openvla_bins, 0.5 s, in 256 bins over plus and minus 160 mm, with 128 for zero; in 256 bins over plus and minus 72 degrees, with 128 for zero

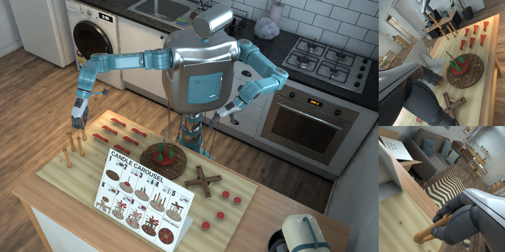R -483 -3 1487, -9 71 70, -37 63 -68, 5, tips 16 36 124, 24 56 126, 6 56 125. L 156 -9 1563, -8 70 71, 93 -21 31, 96, tips 15 12 123, 21 -106 124, 4 -106 125. Base. Camera 2264, 8 -71 -70

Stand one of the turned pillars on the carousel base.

226 154 125 129 117 117 0 128 128 128 128 128 128 128 128 128 128 128 128 128 128 128 255 128 128 128 128 128 128 128 128 128 128 128 128
